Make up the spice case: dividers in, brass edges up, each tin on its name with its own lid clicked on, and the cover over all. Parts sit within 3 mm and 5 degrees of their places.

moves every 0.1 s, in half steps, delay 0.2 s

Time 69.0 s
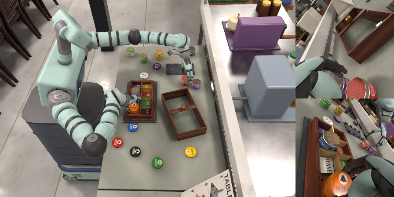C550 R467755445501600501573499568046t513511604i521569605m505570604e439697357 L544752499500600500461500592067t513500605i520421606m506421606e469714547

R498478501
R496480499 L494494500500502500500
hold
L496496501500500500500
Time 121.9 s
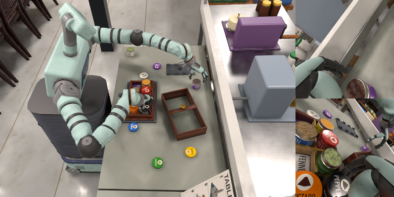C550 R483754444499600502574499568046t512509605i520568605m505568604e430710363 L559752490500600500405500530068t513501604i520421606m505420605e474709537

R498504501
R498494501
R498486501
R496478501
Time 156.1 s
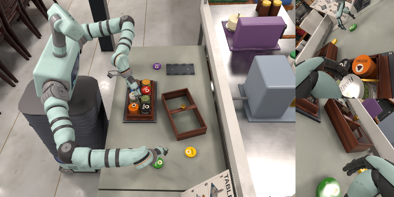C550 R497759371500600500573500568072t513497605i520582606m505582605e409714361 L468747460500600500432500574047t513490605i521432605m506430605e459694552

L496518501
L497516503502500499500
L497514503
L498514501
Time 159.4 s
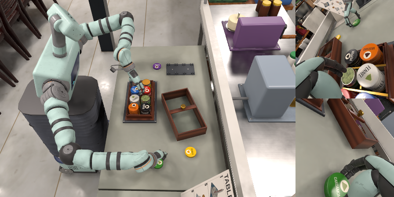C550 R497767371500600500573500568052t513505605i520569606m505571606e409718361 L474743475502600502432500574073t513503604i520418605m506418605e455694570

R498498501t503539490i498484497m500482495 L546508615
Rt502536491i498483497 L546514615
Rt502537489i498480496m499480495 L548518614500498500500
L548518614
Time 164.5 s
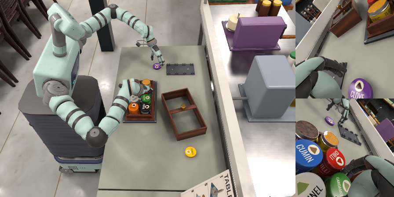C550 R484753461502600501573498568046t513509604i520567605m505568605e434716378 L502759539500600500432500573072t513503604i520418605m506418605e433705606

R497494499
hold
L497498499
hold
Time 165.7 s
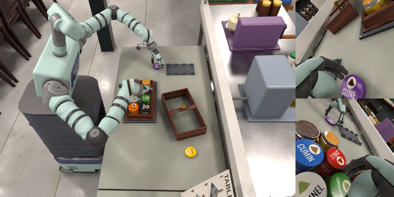C550 R483754461502600501573498568052t513505604i520569605m505571605e433717378 L501767539500600500432500573055t513494604i520427605m506427605e433707605

R502460493500502500500t500492500i500510500m500510500 Lt499500500i500505500m500500499
R509458484500504500500m500504500 Lt500493500i500503500m500503499
R524462464500510500500t500500501 Lt501478497i499509499m500510498
R542468437500516500500t500501500 Lt503465492i498515498m499516497
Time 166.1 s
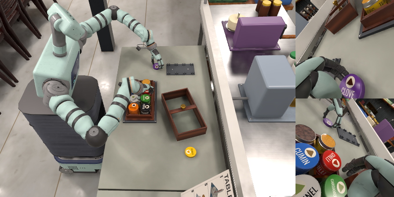C550 R484748460502600501574498567073t513496604i520581605m505582605e433712377 L501767539500600500432500573051t513493604i520431605m506429605e433707605

R554476418500520500500t500501500 L499498498t503463489i498518497m499518495
R563486406500524500500 Lt503463489i498519497m499520495
R565492401500526500500 Li498520497
R567496400498526501500
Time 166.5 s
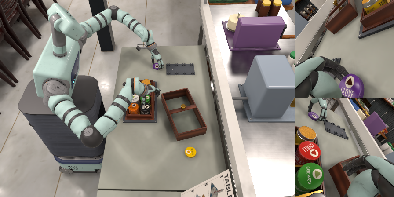C550 R494743445501600501582498557072t513497604i520581605m505582605e429709373 L501767539500600500432500573047t513489604i520431605m505430605e433707605

R567500400498526501500
R567504400499526498500
R565508401499526498500 L494484494
R566510403497526499500 L486462484
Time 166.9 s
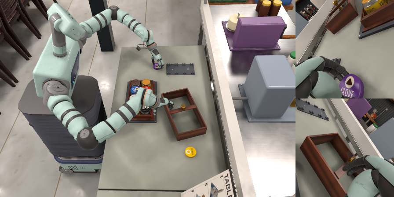C550 R510743423500600501592500540072t513497604i520581605m505582605e428709372 L501767539500600500432500573047t513490605i520431605m504430605e433707605

R566514403497526499500 L472444463
R566522403497526499500 L454436435
R563530406497526499500 L441438417
R558538416499524498500 L434444407
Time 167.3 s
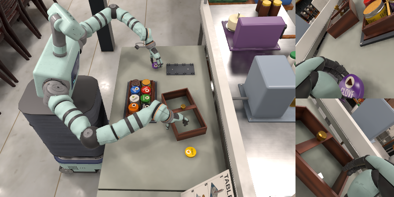C550 R525746401500600501598500522072t513497604i520582605m505582605e433712376 L497758533500600500432500573047t513490605i520431605m504430605e434702604

R545546436499518498500 L430452402
R526550459497512499500 L429456400
R512538481 L430464404
R502516495 L434476409
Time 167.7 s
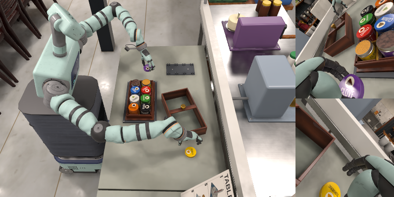C550 R536755385499600502600501507072t513497604i520582605m505582605e441716386 L483747512500600501432500573047t513490605i520432605m504430605e441697596

R496502501497502499500 L445492426
L461510450
R497496503 L477516472
hold
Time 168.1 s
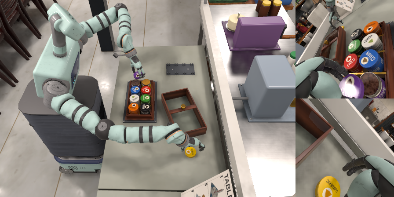C550 R538759383500600501600500505072t513497604i520582605m505582605e441717387 L471744494500600501432500573047t513490605i520432605m504430605e449695584

L498500501
hold
hold
Lt502463488m501519495
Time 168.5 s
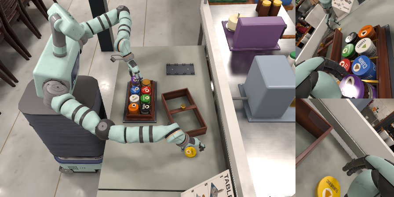C550 R538759383500600500600500505072t513497604i520582605m505582605e441717387 L469746491500600500432500573047t513490605i520432605m504430605e450696583

hold
R494494506 L499498503
hold
L497498503
hold
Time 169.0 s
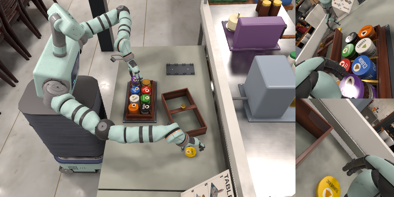C550 R538759383500600500600500504072t513497604i520582605m505582605e441717387 L469746491500600500432500573047t512490605i520432605m506430605e450696583

hold
L496506501498500501500
L496516499497500503500
L496520499497500503500
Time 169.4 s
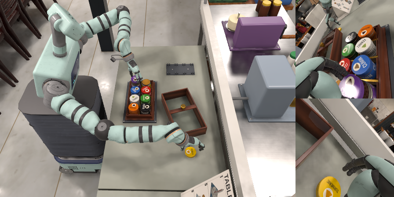C550 R538759383500600500600500505072t513497604i520582605m505582605e441717387 L469747491500600500432500573047t512490605i520432605m506430605e450696583

L496518501
L496516501
L498514501
L498512501
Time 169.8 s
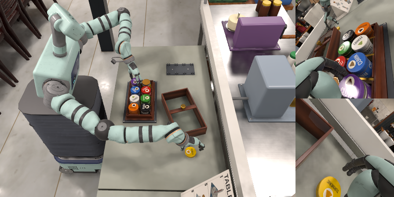C550 R538759383500600500600500505072t513497604i520582605m505582605e441717387 L469752491498600498432500573047t512490605i520432605m506430605e450700583

L498514501
R496496501 L499518503
L499522503e502512499
L499522503
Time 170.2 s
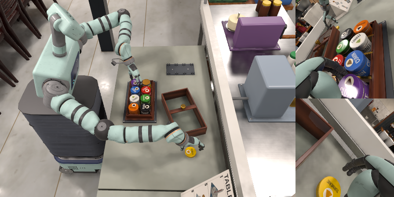C550 R537759383500600500600500505072t513497604i520582605m505582605e441716387 L469754491499600498432501573047t512490604i520432605m506430605e450702583

L501516502
L499506503
L499496503
L499488503
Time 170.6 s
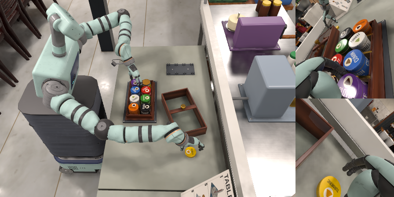C550 R537759383500600500600500505072t513497604i520582605m505582605e441717387 L468754491499600498432501573046t512490604i520432605m506431605e451701583

L497480503
L496482501
hold
hold
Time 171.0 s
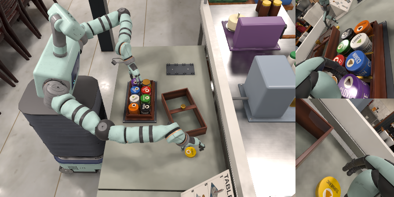C550 R538759383500600500600500504072t513497604i520582605m505582605e441716387 L469752491498600498432500573046t511490604i520432605m506430605e450699583

L498496501
R497500503t500504500i500497500m500497500 L498498501t503471494i499514498m499515497
R498512505t500506500i500495500m500495500 L498506501t501490499i500505499m500505499
R496526506i500495500m500495500 L498514501t500501500i500499500m500499500
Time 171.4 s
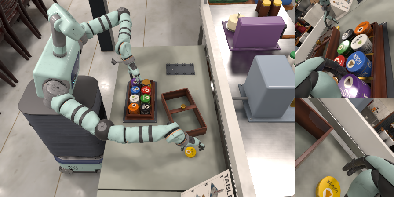C550 R538759383500600500600500505071t513497604i520581605m505581605e441717387 L469752491498600498432500573047t511490604i520432605m506430605e450699583

R495532504t500505500i500495500m500495500 Lt500501500
R497528503t500505500i500495500m500495500 L498500501t500501500i499498500m500498500
R496514501t500505500i500495500m500495500 Lt500501500i500498500m500498500
Rt500505500i500495500m500495500 L498496501t500505499i500494500m500494500
